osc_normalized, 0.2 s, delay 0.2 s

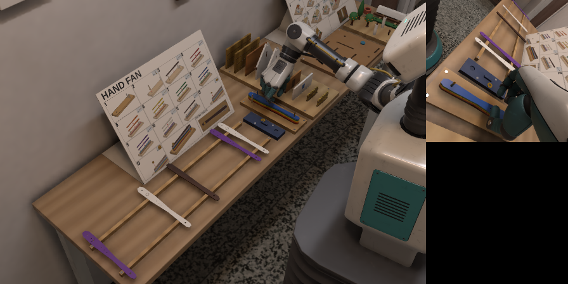R 459 -421 847, 6 -1 -100, 18 98 1, 9, tips 17 30 106, 17 65 108, 6 44 73, -9 41 65, -21 40 59. Base. Camera -3 697 1866, 37 -59 -72, -85 -53 0

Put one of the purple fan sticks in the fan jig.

[-0.001, -0.002, 0.000, 0.000, 0.000, 0.000, 0.81, 0.000, 0.000, 0.000, 0.000, 0.000, 0.000, 0.000, 0.000, 0.000, 0.000, 0.000, 0.000, 0.000, 0.000, 0.000, 0.001, 0.006, 0.016]
